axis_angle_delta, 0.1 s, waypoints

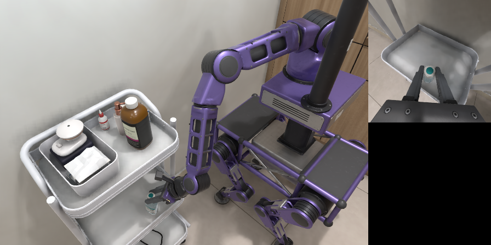R 195 626 560, 63 36 -68, 49 -87 -1, 29. Camera -287 850 1404, 55 -47 -69, -68 -73 -5

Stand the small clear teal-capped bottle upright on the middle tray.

position: 1.0 0.5 -1.6; rotation: -0.43 0.90 0.00 5.6; gripper: 0.0
